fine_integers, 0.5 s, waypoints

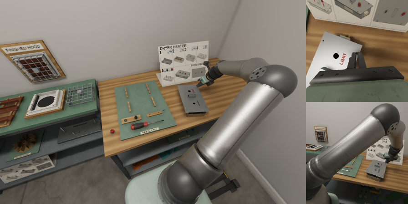R 517 -428 80, 44 7 -89, 16 -99 0, 8. Camera 6 122 641, 63 -24 -74, -35 -94 0
51710,-42824,8031,-30139,-2389,-7150,752

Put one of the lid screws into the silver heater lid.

51595,-42566,7431,-30140,-2414,-7132,0
